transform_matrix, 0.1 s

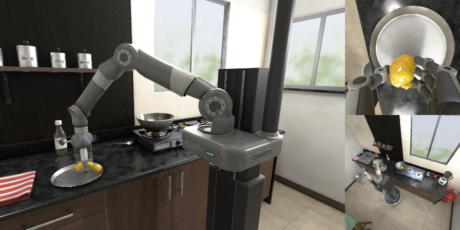R 477 -472 889, 1 11 -99, -9 -99 -11, 56, tips 0 -40 176, 30 37 178, 0 39 178, -30 33 177. Base. Camera 585 495 1346, -54 -82 -21, -83 55 1
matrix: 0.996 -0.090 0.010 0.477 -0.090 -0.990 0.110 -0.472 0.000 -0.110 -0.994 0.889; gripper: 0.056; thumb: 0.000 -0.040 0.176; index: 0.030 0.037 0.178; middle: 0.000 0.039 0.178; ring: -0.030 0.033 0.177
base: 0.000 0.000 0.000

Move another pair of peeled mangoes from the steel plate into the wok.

matrix: 0.996 -0.090 0.015 0.477 -0.091 -0.981 0.173 -0.472 -0.001 -0.174 -0.985 0.901; gripper: 0.041; thumb: 0.000 -0.033 0.174; index: 0.030 0.034 0.178; middle: 0.000 0.033 0.177
